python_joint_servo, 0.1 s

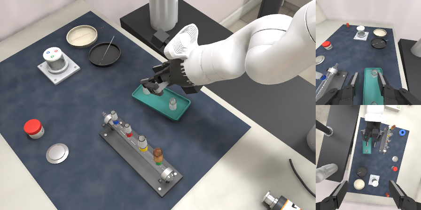R joints 29 -3 1 83 -4 94 79, 338 -163 1192, 6 11 -99, 96 27 9, 85. L joints -11 32 -56 137 19 -16 24, 342 -25 924, 20 -72 -66, -97 -26 -1, 42. Camera 615 344 1451, -35 -46 -82, -77 64 -4
right.servo_j([0.498, -0.045, 0.026, 1.447, -0.070, 1.636, 1.373])
right.gripper.move(0.085)
left.servo_j([-0.192, 0.553, -0.977, 2.396, 0.332, -0.272, 0.412])
left.gripper.move(0.042)

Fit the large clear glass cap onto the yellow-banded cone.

right.servo_j([0.497, -0.045, 0.027, 1.447, -0.071, 1.635, 1.374])
left.servo_j([-0.085, 0.619, -0.913, 2.357, 0.346, -0.265, 0.456])
